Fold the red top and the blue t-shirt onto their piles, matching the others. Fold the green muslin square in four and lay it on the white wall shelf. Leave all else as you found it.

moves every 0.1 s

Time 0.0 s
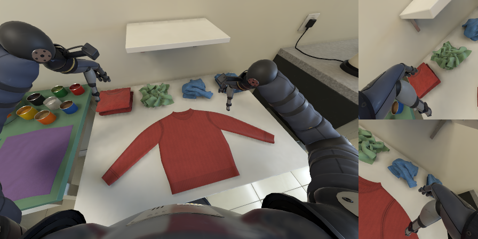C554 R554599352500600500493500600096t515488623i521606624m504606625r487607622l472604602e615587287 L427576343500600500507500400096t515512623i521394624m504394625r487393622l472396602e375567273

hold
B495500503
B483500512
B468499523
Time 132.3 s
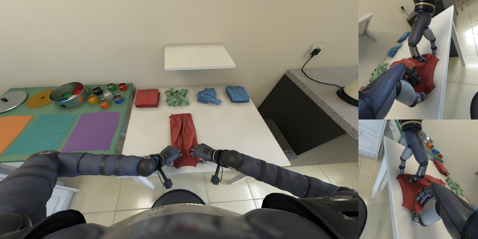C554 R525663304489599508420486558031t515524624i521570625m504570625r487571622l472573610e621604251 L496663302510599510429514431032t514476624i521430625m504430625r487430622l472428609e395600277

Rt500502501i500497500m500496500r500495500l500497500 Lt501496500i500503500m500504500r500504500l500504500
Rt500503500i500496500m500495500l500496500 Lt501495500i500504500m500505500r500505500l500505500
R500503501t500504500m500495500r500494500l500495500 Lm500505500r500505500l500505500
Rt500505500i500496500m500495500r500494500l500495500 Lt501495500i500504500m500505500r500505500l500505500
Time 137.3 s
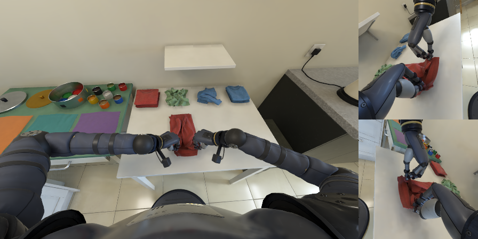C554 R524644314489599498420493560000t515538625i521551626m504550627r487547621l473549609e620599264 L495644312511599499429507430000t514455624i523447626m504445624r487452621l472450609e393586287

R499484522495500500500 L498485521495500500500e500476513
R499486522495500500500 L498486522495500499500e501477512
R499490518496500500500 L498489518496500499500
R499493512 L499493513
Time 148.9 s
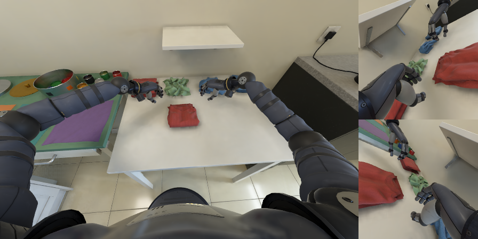C554 R540619380477596516425472559031t515524624i521570625m504570625r488571622l472572609e607593291 L470619375521596519433528431031t515476624i521431625m504430625r487430622l472428609e390569292

R503499497 L497499497
R501500499 L500500499501500500500
R500500500500500500500
R500500500
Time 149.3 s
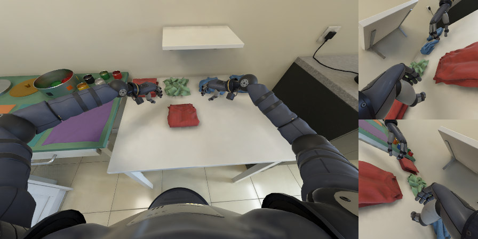C554 R541619379476595519425469559031t515524624i521570625m504570625r488571622l472572609e609593289 L469619374521595522434531432031t515476624i521431625m504430625r487430622l472428609e389569290

Rt500497500i500503500m500503500r500503500l500503500 Lt500503500i500496500m500497500r500497500l500497500
R497501498500499500500 L503500498500501500500t500506500i500493500m500494500r500494500l500494500
R493503496500497501500t500497500i500503500 L507502497500503500500r500494500l500494500
R488506493501495501500 L513505494501505499500
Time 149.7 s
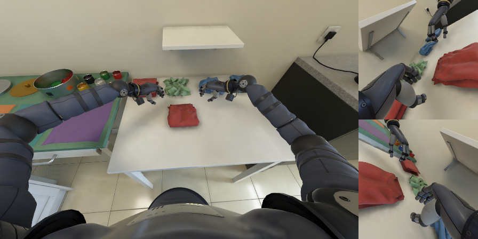C554 R539619378475595519424469557036t515521624i521572625m504572625r487573622l472575609e608594289 L471619374522595522433531433041t515481624i521425625m504425625r487425622l472423609e389569290

R484507490501494501500 L517508492501506499500
R483509489501493501500 L519509492501507499500
R484511490501493501500 L518510493501507499500
R486513492500493501500 L516512494501506499500
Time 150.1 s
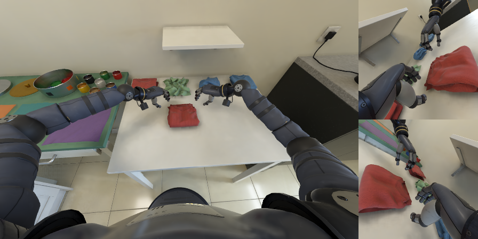C554 R532624374472594518419467548037t515521624i521573625m504573625r487574622l472575609e606597288 L479623370526594521426533441044t515482624i521424625m504424625r487423622l472421609e392572292

R487513493500493501500 L514513494501506499500
R488514493500494501500 L512514495500506499500e508507504
R490516494500496501500 L512516495500505499500
R491518495500497501500 L511518496500504500500
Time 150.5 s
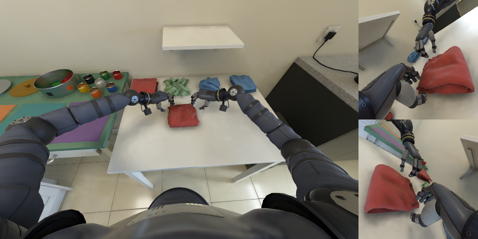C554 R527630371469594515416466542037t515521624i521573625m504573625r487574622l472575609e603600288 L485630368528594519422534447044t515482624i521424625m504424625r487423622l472421609e395576293

R492520496500497500500 L509520497500503500500
R495517497500497499500 L507516498500503500500
R497512498 L504511499
R498506499500499500500 L502506499
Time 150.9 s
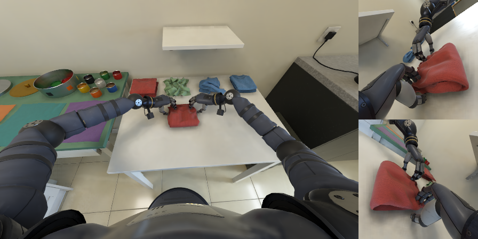C554 R525636370469594514414466539037t515521624i521573625m504573625r487574622l472575609e601603288 L487636367529594518420534450043t515482624i521424625m504424625r487423622l472421609e398581294

hold
hold
R500504500 Lt501501500
Rt501503500i500497500m500497500r500496500l500496500 Lt501497500i500503500m500503500r500504500l500503500
R499504500t501505500i500495500m500496500r500495500l500495500 L501504500t501495500i500504500m500505500r500506500l500505500
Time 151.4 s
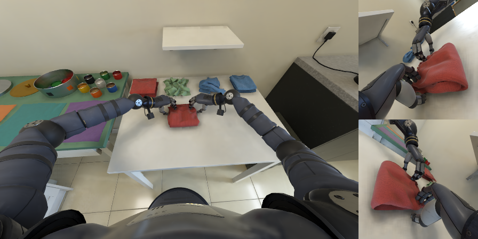C553 R525636370469594514414466539034t514523624i521572625m504571625r488572622l472573609e601603288 L487636367529594518420534450041t514481624i521425625m504425625r487425622l472423609e398581294

R497504501i500495500m500496500r500495500l500495500 L502504501i500504500
R496504501t501503500i500495500m500496500r500495500l500495500 L502504501t500496500i500504500m500505500r500506500l500505500
R497504501t500503500i500495500m500496500r500495500l500495500 L502503501t500497500i500504500m500505500r500506500l500505500
R497504501i500495500m500496500r500495500l501495500 L503503501i500504500m500505500r500506500l500505500
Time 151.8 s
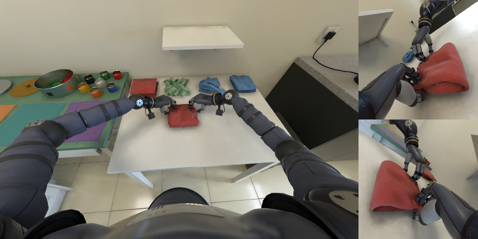C554 R524637370469594514414466539023t515529624i521566626m504566625r488565622l472567609e600603289 L488636368529594518420534450030t515475624i521430625m504431625r487433622l472429609e399582294

R497504502t500502501i500495500m500496500r500495500l501495500 L503503502t500497500i500504500m500505500r500506500l500505500
R497503502t500502501i500494500m500496500r500495500l500495500 L502503502i500504500m500505500r500506500l500505500
R497504501t500502501i500494500m500496501r500495500l500495500 L502504502t500497500i500504500m500505500r500506500l500505500
R496504501t500503500i500494499m500496500r500494500l500495500 Li500504500m500505500r500506500l500506500
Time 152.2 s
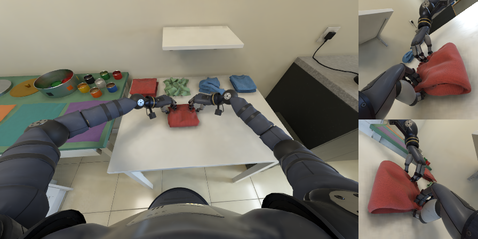C553 R523637371469594514414466539014t515532624i521560626m504562626r488559622l472561609e599603289 L489637369529594518420534450021t515472624i521435625m504437625r487440622l472435609e400582295

R496504502t500504500i500494500m500495500r500494500l500495500 L502504501t500497501i500504500m500505500r500506500l500506500
R497504502t500504500i500494500m500494500r500494500l500495500 L503504502i500504500m500505500r500506500l500506500
R498504501t500504500i500494500m500495500r500494500l500495500 L503504502t500497501i500504500m500505500r500506500l501506500
R498504501500500500500t500504500i500493499m500495500r500494500l500495500 L502504501t500496500i500504500m500505500r500506500l501506500
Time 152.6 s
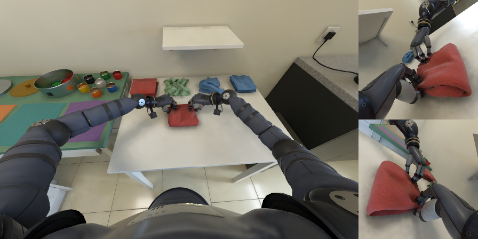C553 R522637371469594514414466539006t515535624i521555626m504556626r487553622l472556609e598604290 L490637369529594518420534450014t515469625i521438625m504442626r487446622l472442609e401582296

R498505501t500505500i500492498m500494499r500494500l500495500 L502505501t500495500i500505500m500506500r500506499l500506500
Rt500506500m500494499l500495500 L502505502t500494500i500505500m500506500r500505499l500505500
Rt500501499i499497499m500494499 L502505501t500494500i500505500m500507499l500505500
Rm500493499 L501505501t500493500i500506500m500507499
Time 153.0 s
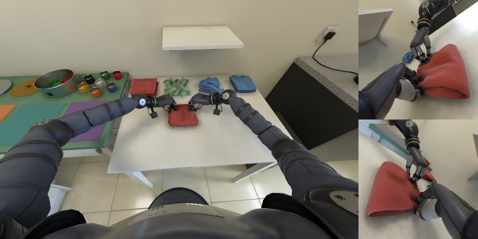C553 R521637372469594515414466538003t515535625i522553626m504552626r487547622l472549609e598604290 L491637370529594519421535450006t515466625i522443626m504447627r487453621l472449610e402583296

Rt501511497i499494498m500497498 Lt500497499i500507500m500505499
Rt503526491i499487495m501494496 Li499508499m500502499
Rt505539483i498480491m501491494 Li499509498
R500505501t506541479i497477489m501488494 Lt501481494i499509496m501507496
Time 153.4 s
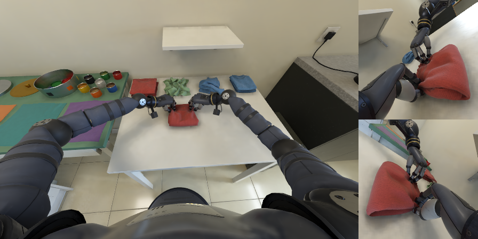C553 R521637372469594515414465538001t515537625i522553626m504553626r487547622l472549609e597604290 L491637370529594519421535450005t515467625i521447626m504448627r487453621l472451609e402583296

Rm501488493 Lt503467487i498515493m501511495
Lt506456478i498522489m501514493
hold
Lt506459479
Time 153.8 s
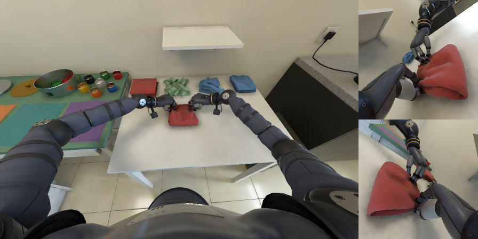C553 R521637372469594515414465538000t515538625i521553626m503553626r487547622l472549609e597604290 L491637370529594519421535450001t516463625i520446626m509448627r487453621l472451609e402583296

R500502500500500500500 L500503499500500501500
R500494500503500500500 L500495499503501501500
R500486500506500500500 L499486499505501501500
R501479500508500500500e510494497 L499480499507500500500e490485500
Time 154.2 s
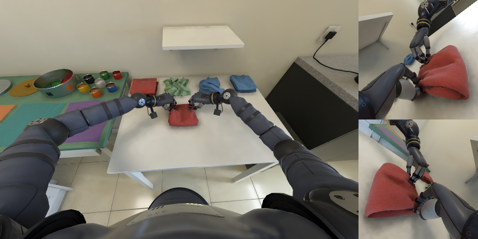C554 R521634371469593519414464537000t515538625i521553626m503553626r487547622l472549609e599603289 L491634369528593522420536452001t516463625i521446626m509448627r487453621l472451609e401581295

R501477500508500501500e510493498 L499477499508499500500
R501477500508500501500 L500477499508500501500
R501480500507500500500 L499480500507500501500
R500488500504500500500 L499488500504500500500
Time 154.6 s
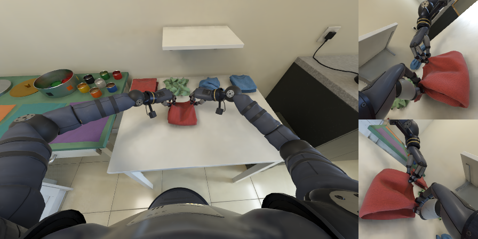C554 R521624372468590530414459532000t515538625i521553626m503554626r487547622l472549609e603601288 L491624370527590534420541456001t516463625i521446626m509448627r487453621l472451609e397576295

L499496500
L500499500
hold
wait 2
R500507500497500500500 L500508500497500500500
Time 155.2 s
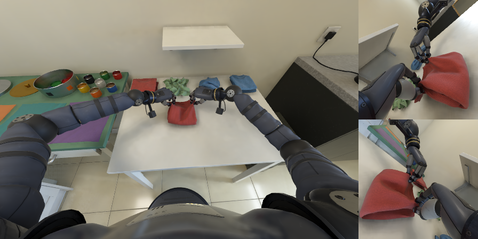C554 R521624372468590530415459532000t515538625i521553626m503554626r487547622l472549609e603601288 L490624370528590534420541457001t516463625i521446626m509448627r487453621l472451609e397575295

R500514500494500500500 L500515500494500499500
R501517500492500500500t506540479m502487494 L500518501492500499500
R501517500492500499500 L500518501492500500500
R500516500492500499500i497475488 L500518500492500500500
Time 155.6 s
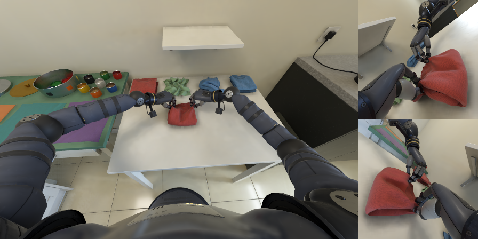C554 R522631371468593521414463536000t515539625i521553626m504554627r487547622l472549609e601602289 L491631369528593524420537453001t516463625i521446626m509448627r487453621l472451609e399577296

R500515500493500499500m501486493 L500517500493500499500
R501509500496500500500 L500511500
R500503500 L500504500499500500500
R500500500
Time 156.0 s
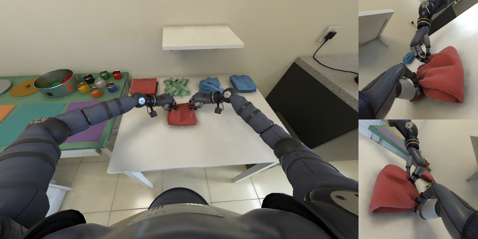C554 R522635371469594514414465538000t515538625i522553626m504554627r487547622l472549609e599602290 L491635369529594518420535450001t516463625i521446626m509448627r487453621l472451609e401581296

hold
Rt505539479i497476489
Rt503526488i498487494m501495496r499508501l498507501
R501498500t501497498i499509500m500512499r498524503l498519502 L500500500
R502497499t500478499i500524499m500524500r498532501l499527501
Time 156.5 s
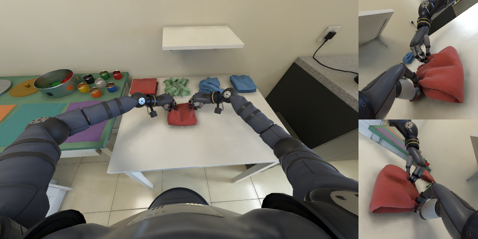C554 R522635371469594515414465538002t515539624i521555626m504557626r486555623l470556610e599602290 L491635369529594518420534450001t516463625i521446626m509448627r487453621l472451609e401580296

R502496499t500473500i500523499m500521499r500521499l502525499
R501496499t500476500i500520498m500515499r502508497
R501496499t500490500i500508499r502504498l502507498
R501496499500499500500t500498500r501504499
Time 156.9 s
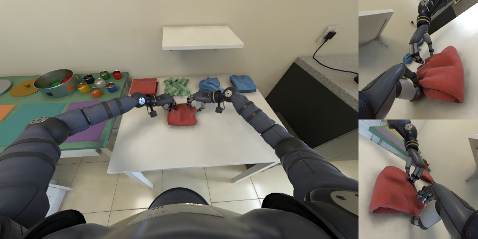C554 R522633371469594515414465538051t515513624i521580625m504579625r487576622l472581610e600602290 L491635369529594518420534450001t516463625i521446626m509448627r487453621l472451609e401580296

R501496500500498500500
R500496500500498500500t500501500i500499500l500501500
R500497499500498500500
R500497499500498500500
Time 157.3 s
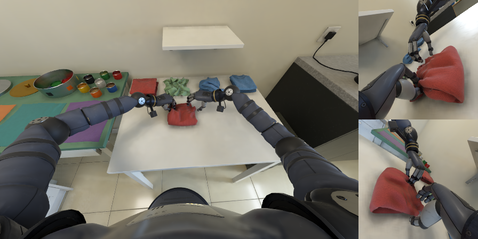C554 R523631371468594514413465536051t515514624i521579625m504579625r487580621l472582609e600601291 L491635369529594518420534450001t516463625i521446626m509448627r487453621l472451609e401580296

R500497500500498500500
R500497500499498500500
R500498500499498500500
hold
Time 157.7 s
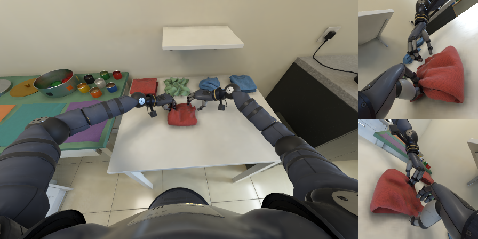C554 R523630370468594512412466533050t515514624i521579625m504579625r487580621l472582609e599600291 L491635369529594518420534450001t516463625i521446626m509448627r487453621l472451609e401580296

R500499500500499500500
hold
hold
hold
R499504499
